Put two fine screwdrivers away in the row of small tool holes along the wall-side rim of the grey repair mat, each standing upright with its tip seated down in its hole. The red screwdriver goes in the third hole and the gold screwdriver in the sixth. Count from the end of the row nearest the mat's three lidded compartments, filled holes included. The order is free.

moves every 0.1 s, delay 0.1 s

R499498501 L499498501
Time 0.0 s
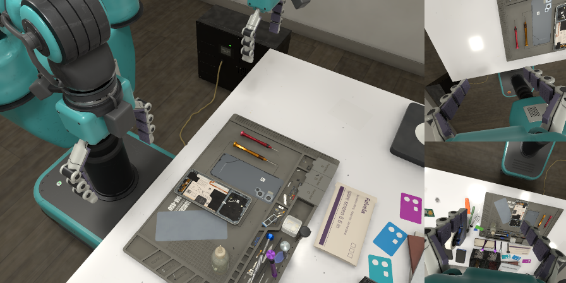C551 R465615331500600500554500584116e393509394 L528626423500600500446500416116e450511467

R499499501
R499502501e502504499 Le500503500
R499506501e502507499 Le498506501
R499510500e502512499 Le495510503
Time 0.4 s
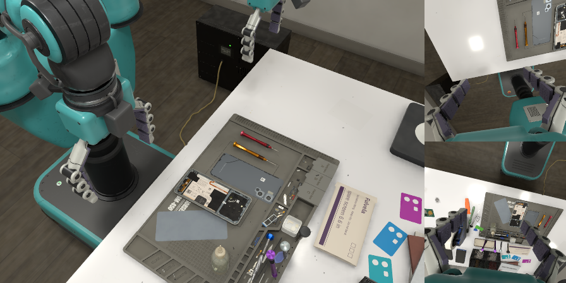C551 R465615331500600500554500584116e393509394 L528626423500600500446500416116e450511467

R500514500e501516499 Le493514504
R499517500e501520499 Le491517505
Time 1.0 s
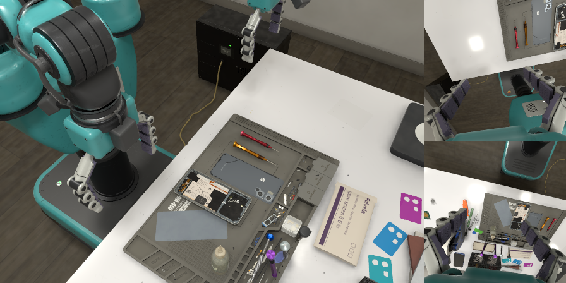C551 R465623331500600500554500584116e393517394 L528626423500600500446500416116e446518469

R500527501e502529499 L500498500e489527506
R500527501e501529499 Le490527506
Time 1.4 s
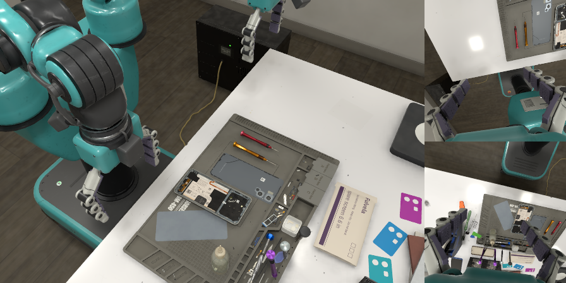C551 R465632331500600500554500584116e393526394 L528626423500600500446500416116e442526472

R499523500e501525499 L499499501e493524504
R499520501e501522499 Le494521503
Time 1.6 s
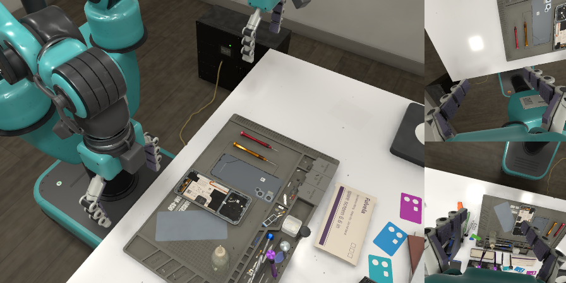C551 R465636331500600500554500584116e393530394 L528626423500600500446500416116e441530472

R499516501e501518499 Le496517502
R499512501e501514499
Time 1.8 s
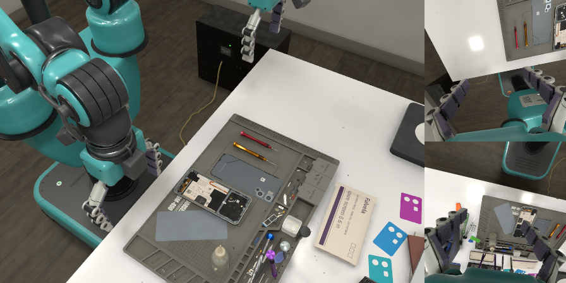C551 R465640331500600500554500584116e393534394 L528626423500600500446500416116e439533473

R499507501e501509499
hold
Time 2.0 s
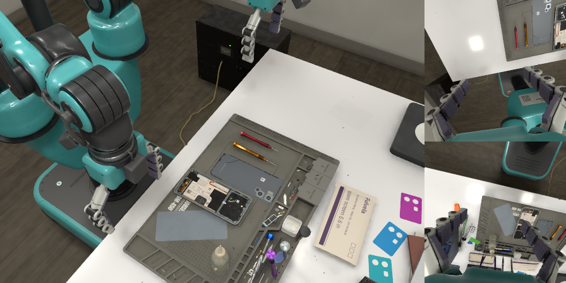C551 R465642331500600500554500584116e393536394 L528626423500600500446500416116e439536474

hold
hold
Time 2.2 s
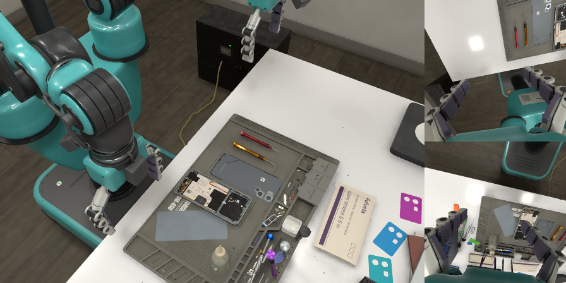C551 R465643331500600500554500584116e393537394 L528626423500600500446500416116e438537474

R504500506500499500460
R510501512499497500460 L500499502
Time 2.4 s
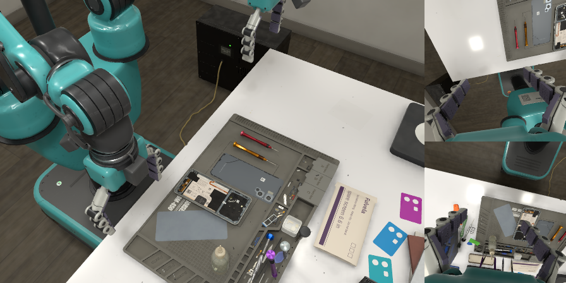C551 R465643331500600500554500584116e393537394 L528626423500600500446500416116e438537474

R521502525497491500460 L502499504
R530503536494482500500 L503499507
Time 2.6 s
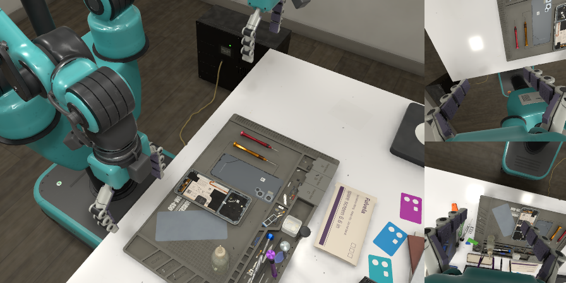C551 R467643333500600500552500585113e393537394 L528626423500600500446500416116e438537474

R535504545490468501460 L505499510
R537504548487456502460 L506499512
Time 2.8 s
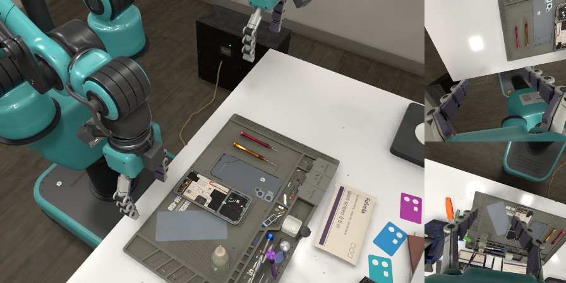C551 R471644338500600496544503590077e394537395 L529626424500600500446500416116e438537474

R535504546484447503460 L508499514
R532504543483443503460 L509499516
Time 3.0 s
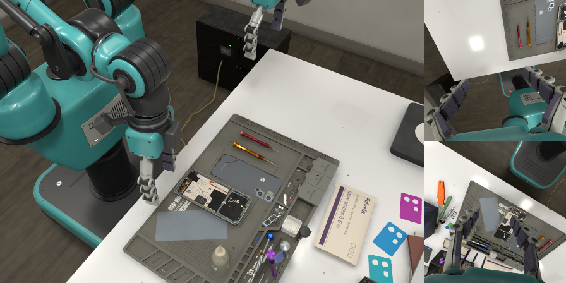C551 R477645346500599489521511597065e394537397 L530626426500600500446500416116e439537474

R528504539482441504472 L509499517
R527504538481440505500 L509499517
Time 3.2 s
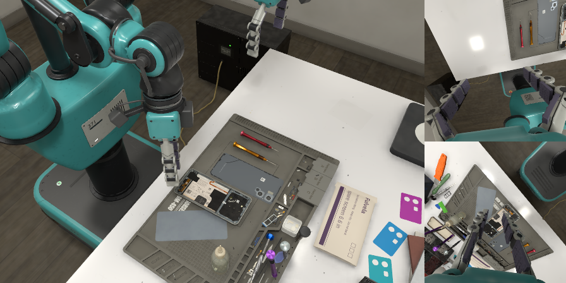C551 R482646352503598480491520597030e394537398 L532626428500600500446500416116e439537474

R526505536480440506500 L509499517
R525505536479441507500 L510499517
